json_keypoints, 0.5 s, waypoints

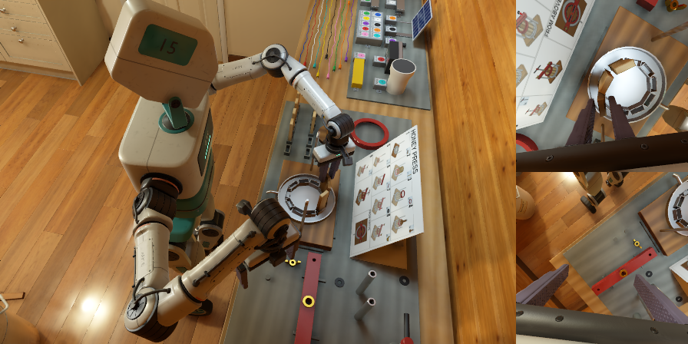R 360 -360 319, 0 0 -100, 79 61 0, 128. L 541 49 161, 0 1 -100, -88 -48 0, 27. Base. Camera 365 -685 1178, -5 58 -81, 100 9 0
{"right": {"points": [360.1, -359.9, 438.9, 301.4, -405.4, 319.0, 418.7, -315.1, 318.7]}, "left": {"points": [541.6, 48.1, 280.6, 520.7, 38.1, 160.6, 561.8, 60.3, 160.7]}, "base": [0.0, 0.0, 0.000]}

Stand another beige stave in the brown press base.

{"right": {"points": [360.2, -359.7, 438.9, 301.5, -405.1, 319.1, 418.8, -314.8, 318.8]}, "left": {"points": [538.8, 50.4, 311.4, 518.1, 40.2, 191.4, 559.2, 62.4, 191.5]}}
